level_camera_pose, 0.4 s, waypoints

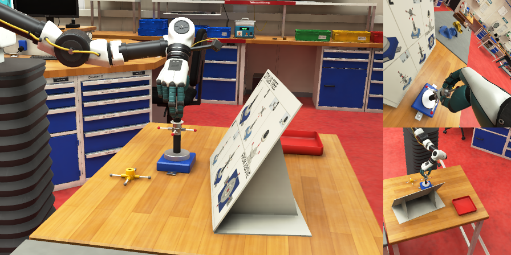R -30 282 1139, 0 100 1, -17 0 -99, 20, tips 15 30 124, 24 64 124, 6 66 125, -10 43 55, -22 42 51. Base. Camera 437, 0 28 96, 100 -2 0
R493571535500600501483500401020t500500500i500500500m500500500r500500500l500500500 B500500500

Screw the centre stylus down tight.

R492571535499600500555501417024t500497500i500501500m500502500r500498503l500498503
